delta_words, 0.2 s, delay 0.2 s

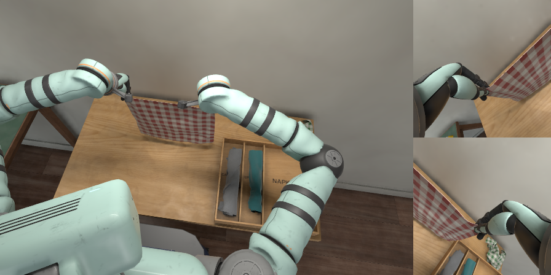R 35 668 453, -1 100 -7, 14 7 99, 0, tips 14 41 104, 18 46 107, 4 31 100. L -223 668 488, -1 100 -6, -14 -6 -99, 0, tips 13 -42 103, 19 -44 106, 4 -35 103. Base. Camera 985, 3 88 47, 100 -3 0

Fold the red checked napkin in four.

R right 5 down 2 away 39 tipaway 1t504529484i496475487m500499499 L right 5 down 2 away 39 tipaway 1t504475486i496523489m501505497 B500500500
